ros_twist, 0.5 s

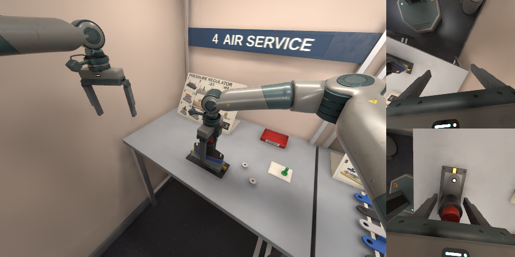R 602 -31 919, 0 0 -100, 85 -53 0, 82. L 611 344 1112, 0 0 -100, 0 100 0, 128. Base. Camera 143 7 1403, 79 5 -60, 7 -100 0

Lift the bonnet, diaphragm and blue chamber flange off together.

right_twist: {linear: {x: 0.000, y: 0.000, z: 0.004}, angular: {x: 0.00, y: 0.00, z: 0.00}}
right_gripper: {position: 0.048}
left_twist: {linear: {x: 0.000, y: 0.000, z: 0.000}, angular: {x: 0.00, y: 0.00, z: 0.00}}
left_gripper: {position: 0.128}
cmd_vel: {linear: {x: 0.000, y: 0.000}, angular: {z: 0.000}}
